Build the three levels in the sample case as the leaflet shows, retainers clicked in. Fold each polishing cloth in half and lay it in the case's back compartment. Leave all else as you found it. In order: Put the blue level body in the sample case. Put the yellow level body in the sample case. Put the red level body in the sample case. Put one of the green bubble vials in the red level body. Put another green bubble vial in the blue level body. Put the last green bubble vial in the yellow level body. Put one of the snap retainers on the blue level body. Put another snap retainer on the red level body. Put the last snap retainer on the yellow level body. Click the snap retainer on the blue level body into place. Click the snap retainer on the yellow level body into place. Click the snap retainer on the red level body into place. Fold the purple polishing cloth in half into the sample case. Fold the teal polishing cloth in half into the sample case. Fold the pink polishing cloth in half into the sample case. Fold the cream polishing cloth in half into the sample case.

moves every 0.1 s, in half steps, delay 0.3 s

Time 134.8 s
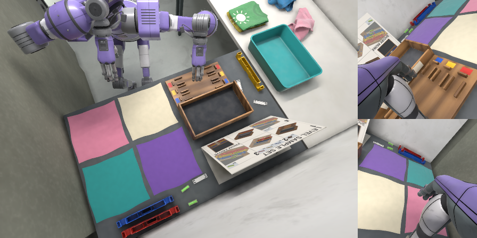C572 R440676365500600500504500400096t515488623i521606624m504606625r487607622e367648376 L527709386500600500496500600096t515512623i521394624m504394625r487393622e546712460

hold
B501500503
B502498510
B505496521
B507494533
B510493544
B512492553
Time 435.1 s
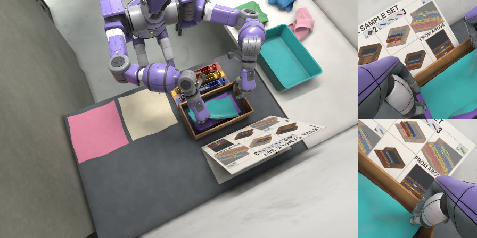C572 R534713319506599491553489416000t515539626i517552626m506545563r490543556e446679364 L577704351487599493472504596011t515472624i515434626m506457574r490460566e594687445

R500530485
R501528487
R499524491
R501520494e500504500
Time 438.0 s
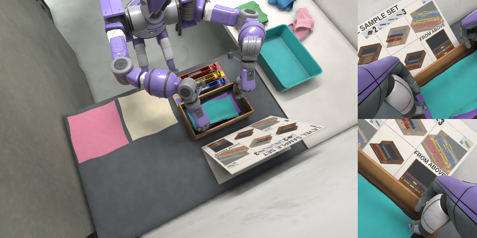C572 R535716314506599491553489416010t515529624i515565625m507543574r490540566e448680364 L577704351487599493472504596011t515472624i515434626m506457574r490460566e594687445

R498478506
R499488502
hold
hold
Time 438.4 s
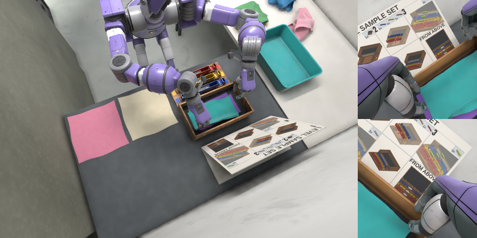C572 R534708316506599491553489416010t515529624i515565625m507543574r490540566e448677364 L577704351487599493472504596011t515472624i515434626m506457574r490460566e594687445

B500500499
B500500491
B500500475
B500500457
B499500443
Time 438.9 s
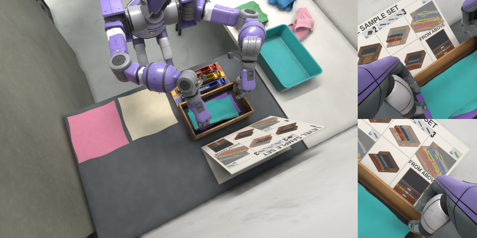C572 R534706316505599491553489416010t515529624i515565625m507543574r490540566e448676364 L577704351487599493472504596011t515472624i515434626m506457574r490460566e594687445

B499500435
B499500431
B499501431
B499501438
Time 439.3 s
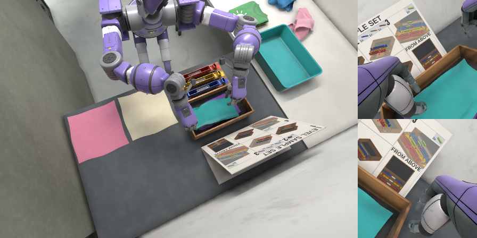C572 R512706309504599490541489410010t515529624i515565625m507543574r490540566e430676369 L560704337486599494485503599011t515472624i515434626m506457574r490460566e587687426

B499500450
B499500467
B500500484
hold
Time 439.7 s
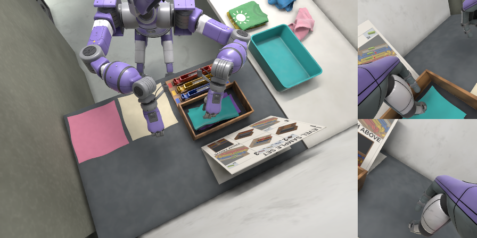C572 R482706304503599490525489404010t515529624i515565625m507543574r490540566e414676376 L534704324486599497502503600011t515472624i515434626m506457574r490460566e578687409

hold
R500500500
hold
hold
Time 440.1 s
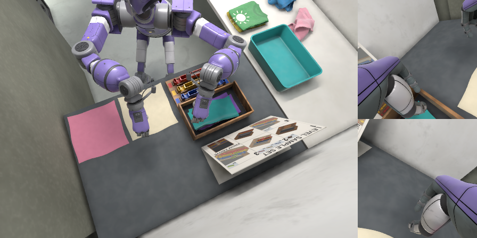C572 R472706303502599490520489403010t515529624i515565625m507543574r490540566e408676379 L525704320486599498508503600011t515472624i515434626m506457574r490460566e574687402

L500500500
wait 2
R485500500501498503500t500493500i500506500 L482500501500498500500t500505500i499495500
R465500500t500488500i500512500 L462498501500496500500t500511500i499489500
R441502501502496505500t500483500i500516500 L436496501500492500500t500515500i499485500
R425502503501494507500t500484500i500515500 L419496500503490499500t500516500i500484500
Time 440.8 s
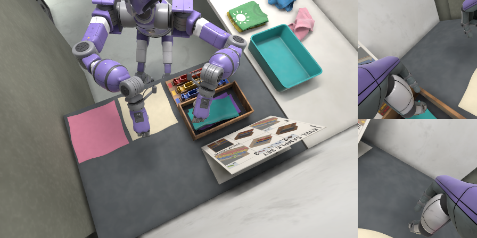C572 R472706303502599490520489403010t515529624i515565625m507543574r490540566e408676379 L525704320486599498508504600011t515472624i515434626m506457574r490460566e573687402

R414502502502494510500 L403496502503488499500
R405504503502494510500t500495500e436500518 L394496503503488499500e445482450
R402506501502492510500e435498520 L390500503502488501500e438480452
R398506500502492512500 L391508501502488501500
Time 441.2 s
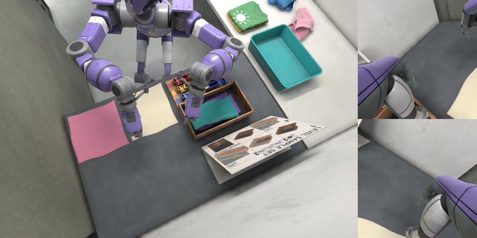C572 R459706304498600490524491403036t515511624i515582625m507543574r490540566e397677381 L511703320486599498502502600036t515488624i515418626m506457574r490460566e566685394

R396510499502492512500 L389514500500486500500
R398514500502492510500 L393520502500486500500
R400514499502492510500 L394520503502488501500
R399514498500492511500 L393522502502488501500e409492463
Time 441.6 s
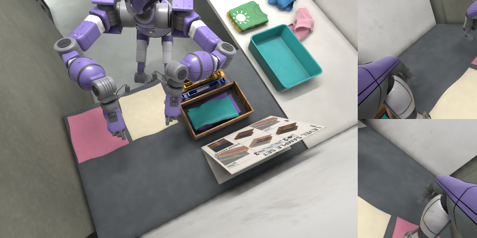C572 R439707304490599491529494405041t515508624i515585625m507543574r490540566e384678385 L489704321486599498493501600041t515492624i515414626m506457574r490460566e552682384

R399516496500494511500e453506528 L393520502502488501500e404488470
R398518495501494509500 L393520502500486500500
R399516496501492509500 L393520502500486500500
R403522498501492509500 L394524503502488501500
